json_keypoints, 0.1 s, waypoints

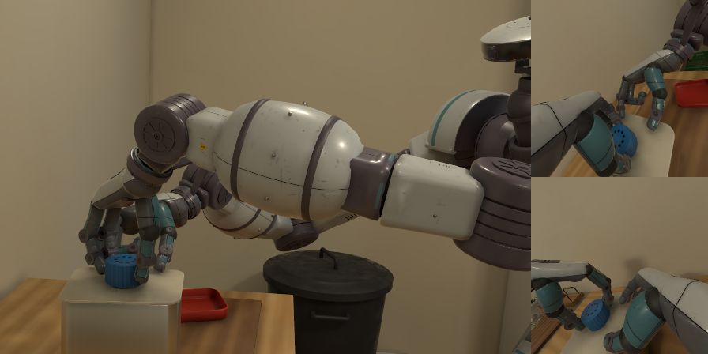R 888 -52 180, 29 80 -52, 94 -33 1, 42, tips 26 14 153, 24 100 155, 9 54 91. L 914 8 198, 0 2 -100, -53 85 2, 52, tips 20 -18 153, 30 -91 154, 6 -90 154. Camera 1111 974 528, -40 -90 -19, -92 39 6
{"right": {"points": [852.7, -148.1, 242.5, 858.4, -41.4, 179.7, 917.3, -62.3, 180.6], "thumb": [25.8, 14.1, 153.5], "index": [23.9, 99.8, 154.8], "middle": [8.8, 54.2, 90.9]}, "left": {"points": [914.4, 6.0, 317.9, 895.2, 38.8, 198.5, 932.9, -22.3, 197.3], "thumb": [19.9, -18.4, 153.1], "index": [30.0, -91.4, 154.3], "middle": [6.0, -90.0, 154.1]}}

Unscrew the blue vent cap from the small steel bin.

{"right": {"points": [855.1, -147.5, 234.9, 857.6, -40.3, 171.3, 921.4, -63.0, 171.6], "thumb": [21.3, 11.1, 153.4], "index": [21.7, 105.4, 154.7], "middle": [8.8, 54.2, 91.1]}, "left": {"points": [915.9, 6.1, 317.5, 889.7, 18.3, 197.6, 942.2, -4.2, 197.4], "thumb": [22.1, -30.6, 151.9], "index": [29.8, -83.9, 153.2], "middle": [6.0, -88.4, 153.8]}}
